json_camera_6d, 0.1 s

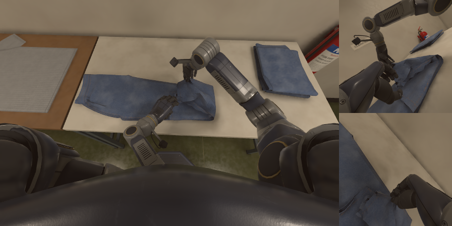R 88 -175 654, 3 55 84, -20 -82 54, 0, tips 13 41 125, 22 52 126, 1 51 125, -13 47 122, -28 49 109. L 18 -24 625, 40 -14 91, -48 81 34, 34, tips 15 -23 124, 21 -72 125, 4 -74 125, -12 -74 122, -28 -76 109. Base. Head 0 66. Camera 1459, 0 -41 -91
{"right": {"position": [0.088, -0.175, 0.654], "rotation": [-0.980, 0.182, -0.084, -0.198, -0.816, 0.543], "gripper": 0.000, "thumb": [0.013, 0.041, 0.125], "index": [0.022, 0.052, 0.126], "middle": [0.001, 0.051, 0.125], "ring": [-0.013, 0.047, 0.122], "little": [-0.028, 0.049, 0.109]}, "left": {"position": [0.018, -0.024, 0.625], "rotation": [0.781, 0.570, -0.255, -0.481, 0.810, 0.336], "gripper": 0.034, "thumb": [0.015, -0.023, 0.124], "index": [0.021, -0.072, 0.125], "middle": [0.004, -0.074, 0.125], "ring": [-0.012, -0.074, 0.122], "little": [-0.028, -0.076, 0.109]}, "base": [0.000, 0.000, 0.000], "head": [0.000, 1.152]}

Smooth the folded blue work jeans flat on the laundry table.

{"right": {"position": [0.088, -0.175, 0.654], "rotation": [-0.980, 0.183, -0.083, -0.198, -0.816, 0.543], "gripper": 0.000, "thumb": [0.020, 0.080, 0.103], "index": [0.019, 0.029, 0.115], "middle": [0.005, 0.040, 0.119], "ring": [-0.013, 0.047, 0.122], "little": [-0.027, 0.049, 0.109]}, "left": {"position": [0.021, -0.024, 0.626], "rotation": [0.797, 0.552, -0.245, -0.471, 0.822, 0.319], "gripper": 0.033, "thumb": [0.015, -0.020, 0.124], "index": [0.021, -0.073, 0.125], "middle": [0.004, -0.073, 0.125], "ring": [-0.012, -0.074, 0.122], "little": [-0.028, -0.075, 0.109]}, "base": [0.000, 0.000, 0.000], "head": [0.000, 1.151]}
